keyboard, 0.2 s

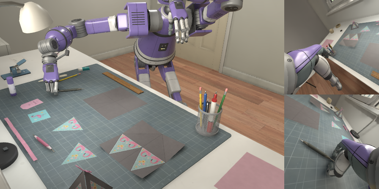R -388 561 1026, 0 100 0, 24 0 -97, 13, tips 17 27 106, 18 67 107, 6 43 74, -10 40 66. L 140 286 1034, 0 100 0, -22 0 98, 96, tips 15 12 123, 21 -106 124, 4 -106 125, -13 -107 122. Camera 559, 1 48 88, 100 -1 0

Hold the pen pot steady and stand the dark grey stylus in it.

R> r3 x4 thumb 0 4 0 index 0 -3 0
